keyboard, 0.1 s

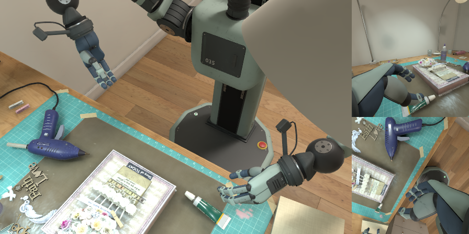R -177 503 525, 56 37 -74, -11 92 38, 27, tips 13 19 105, 18 59 105, 3 59 105, -10 59 102. L 108 601 301, -72 63 30, 53 22 82, 40, tips 12 -13 104, 20 -65 106, 5 -65 106, -8 -34 55. Camera 722, -1 77 63, 100 1 0

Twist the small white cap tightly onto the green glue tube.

esc
